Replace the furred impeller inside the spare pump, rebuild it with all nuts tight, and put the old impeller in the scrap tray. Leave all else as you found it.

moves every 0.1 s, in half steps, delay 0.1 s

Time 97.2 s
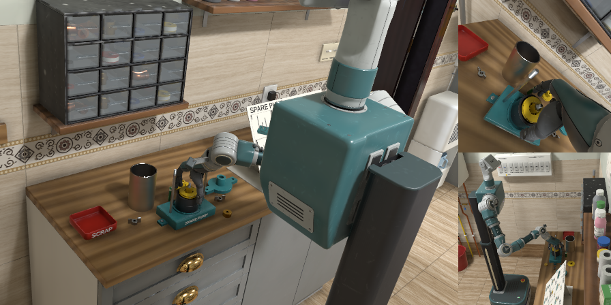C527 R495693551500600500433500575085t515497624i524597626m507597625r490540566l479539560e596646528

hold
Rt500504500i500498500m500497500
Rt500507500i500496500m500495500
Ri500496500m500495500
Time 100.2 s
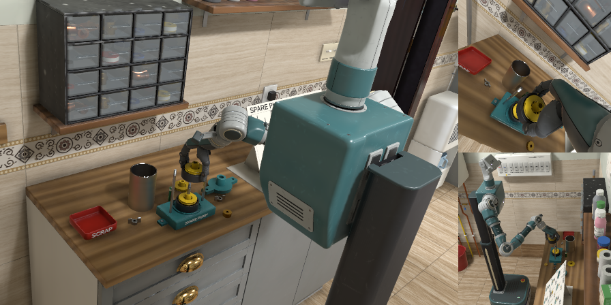C527 R498669541499600500433500574065t515508624i524588626m506588625r490542556l478542551e595641533

R488546408
R465570430
R447584456e463532466
R440590475e460526471
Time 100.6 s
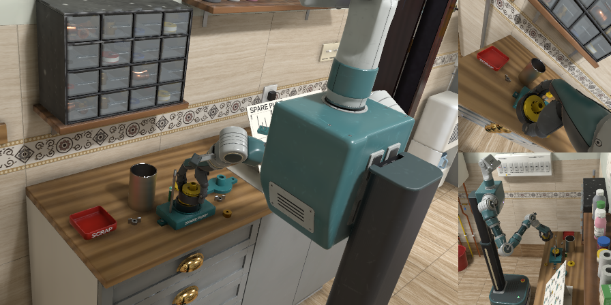C527 R497677523500600500433500575065t515508624i524588626m506588625r490542556l478542551e592649525

R438592482e457522471
R439590483
R440586485
R453576487
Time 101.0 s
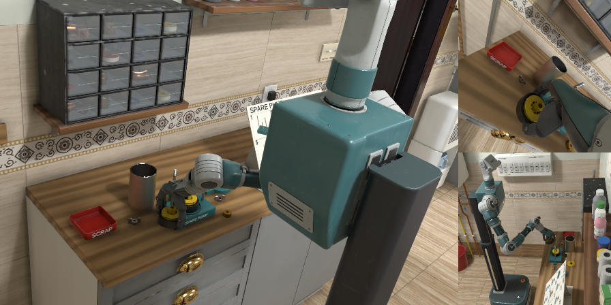C527 R484695519500600500433501575065t515508624i524588626m506588625r490542556l478542551e582654518

R471560490
R489540496
hold
hold
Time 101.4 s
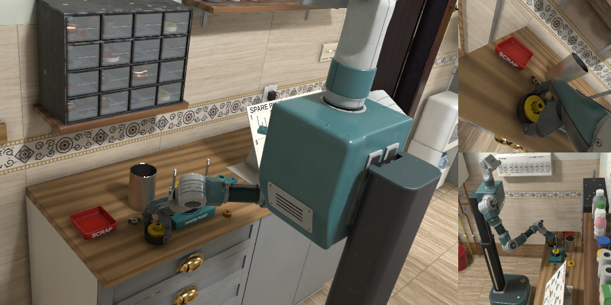C527 R477708517500600500433501575065t515508624i524588626m506588625r490542556l478542551e577657513

R500500497
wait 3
Rt501512499i500494500m500494499
Rt500499500i500499500m500499500
Ri500501500m500501500
Rt500499500i500502500m500502500
Rt500499500i500503500m500502500
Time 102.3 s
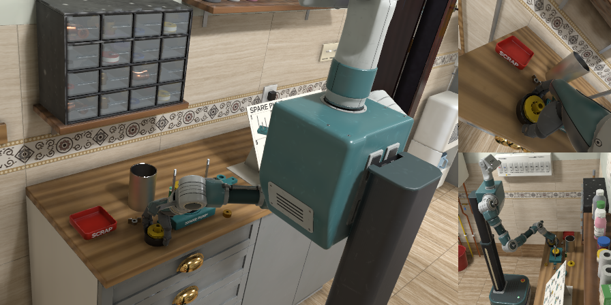C527 R477708517500600500433500575069t515506624i524589625m506590625r490542556l478542551e577657513

Rt500498500i500503500m500503500
Rt500490500i500508500m500508500r500500503l500498503
Rt500491500i500506500m500506500r500499504
Rt500494500i499503500m500503500r500497504l501498506
Rr500499505l500500504
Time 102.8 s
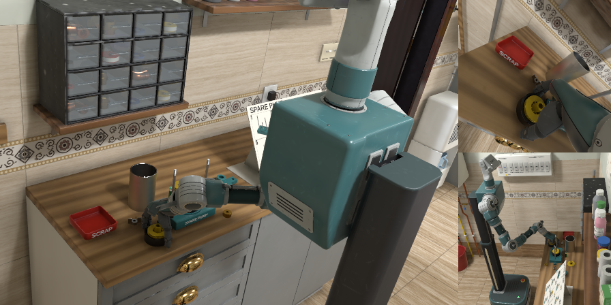C527 R477708518500600500433500575085t515497624i524597626m506597625r490542559l478540553e577657513

R500490497l500500502
R500472497r500500504l500500502
R499444498r500500502e495490519
R499416498r500500502e492484525
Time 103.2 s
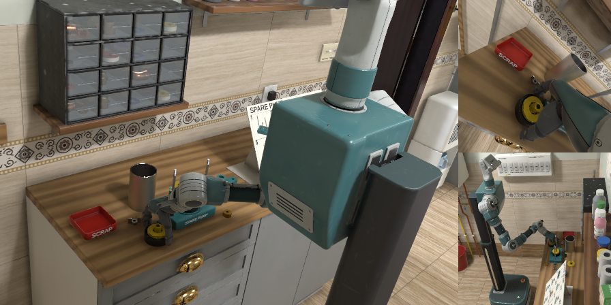C527 R477705517500600500433500575086t515496624i523597626m506597625r490540564l478540557e577657514

R500396497l501500501e486482527
R500386497r500500501e479480525
R499382496l500500501e472478526
R499380496l500499501
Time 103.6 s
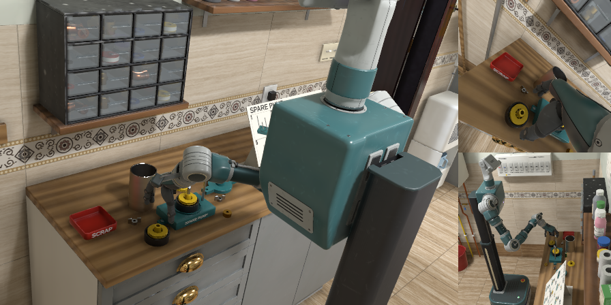C527 R478684518500600500433500575085t515496624i523597626m506597625r490541566l479540559e575653519

R506394510
R518420534
R534454563
R547486584
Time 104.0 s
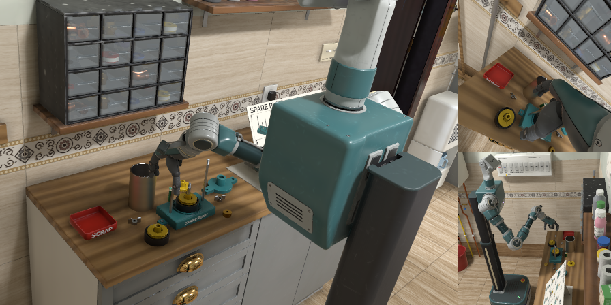C527 R480665522500600500433500574085t515496624i523597626m506597625r490540566l479539560e571649524

R553506594
R554512598e579474535
R549514589
R540518576
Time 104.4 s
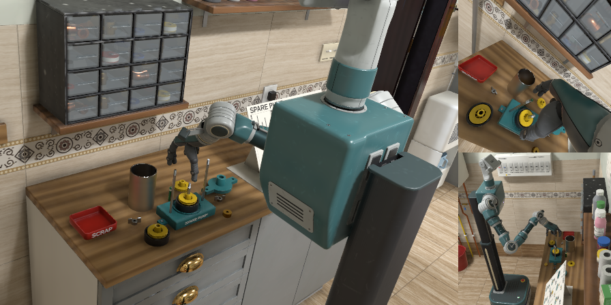C527 R490666541500600500433500574085t515496624i523597626m506597625r490540566l479539560e584644530

R526534549
R512550521
R503564503
R500566497
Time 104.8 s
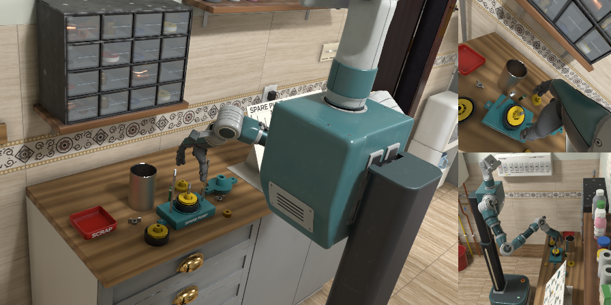C527 R495674550500600499433500574085t515496624i523597626m506597625r490540566l479539560e593643532

R500566497
R500566497
R500566497
R500566497e504510486
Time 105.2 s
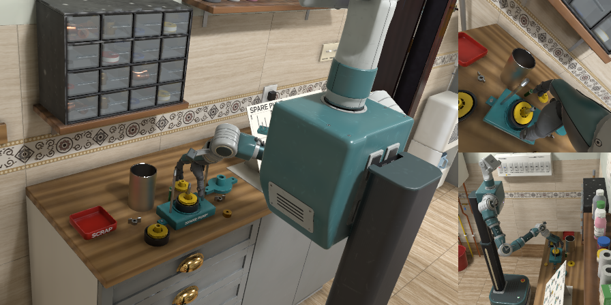C527 R495688550500600499433500574085t515496624i523597626m506597625r490540566l479539560e595646528

R499562496
R500554497
R500538497
hold
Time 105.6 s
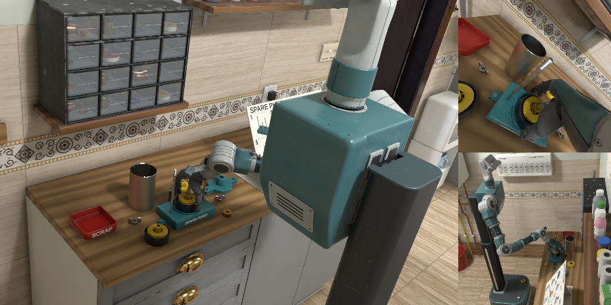C527 R495700550500600499433500575085t515496624i523597626m506597625r490540566l479539560e595648525

R500502497
hold
Rt500505500i500496500m500495500
hold
Ri500496500m500495500
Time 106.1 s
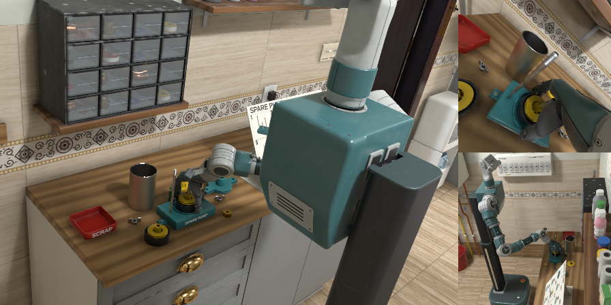C527 R495701550500600500433500575083t515498625i523596626m506596625r490540566l479539560e595649524

Rt500504500i500496500m500495500
Rt500504500i500496500m500495500
Rt500504500i500496500m500495500
Rt500504500i500496500m500495500
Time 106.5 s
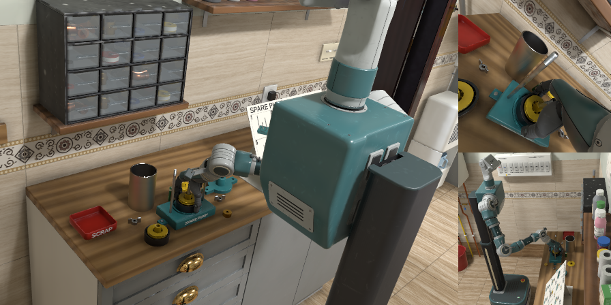C527 R495701550500600500433500575071t515503625i523590626m506589625r490540566l479539560e595649524

Rt500499500i500496500m501500500
Ri500496500m500501500
Rt500504500i501500500m500498500
Rt501514500i500497500m500493499r500500498l500501498
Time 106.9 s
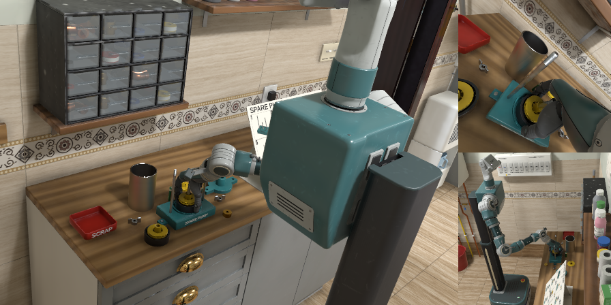C527 R495701550500600500433500575069t515503624i524586626m506588625r490540566l479539560e595649524

Rt501522499i499492500m500489499r500500497l501500497
Rt501523498i499490499m500489498l501501497
Rt501523498i499488499m500487498r500500497l501501497
Rr500500497
Rr500500497l500500498
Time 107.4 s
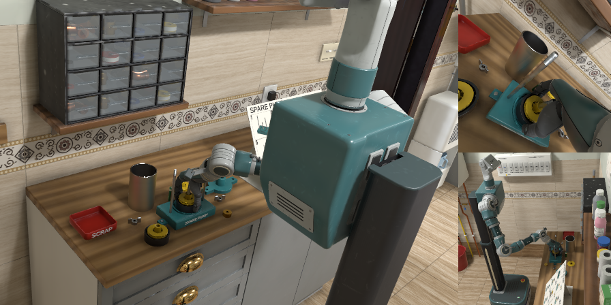C527 R495701550500600500433500575065t515507624i524586625m506587625r490540563l479540556e595649524

Ri499489500r500500497l500500498
R500496497
R500482497r500501497l500501498
R500464497
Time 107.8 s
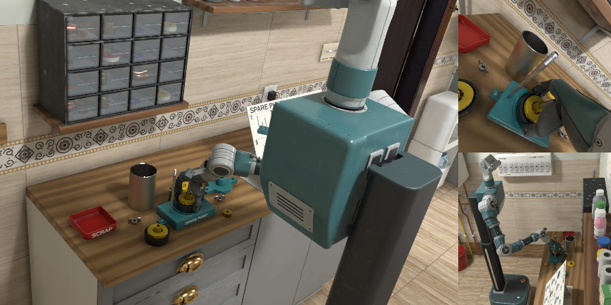C527 R495701550500600500433500575065t515507625i524586625m506586625r490540559l479540553e595649524

R499438498
R500420497r499501499l500501499
R499408498
R499408496e492474531
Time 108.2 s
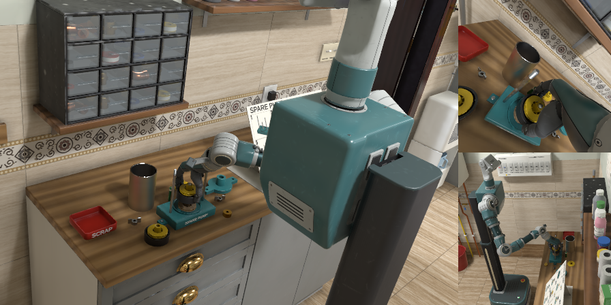C527 R495690550500600500433500575065t515507625i524586626m506586625r490541557l478541552e595647527

R499408496r500501499
R506412495
R534434485
R565462472
